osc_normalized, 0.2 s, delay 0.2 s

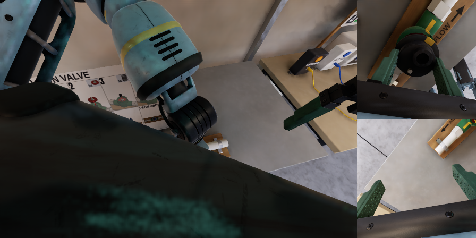R 329 -192 340, -1 0 -100, 0 100 0, 110. L 272 39 127, 1 0 -100, -54 -84 0, 55. Base. Head 22 62. Camera 163 24 535, 43 17 -88, 37 -93 0

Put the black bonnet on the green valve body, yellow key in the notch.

[0.000, 0.000, 0.000, 0.000, 0.000, 0.000, -1.00, 0.004, 0.002, -0.126, 0.000, 0.000, 0.000, 0.17, 0.000, 0.000, 0.000, 0.000, 0.000]
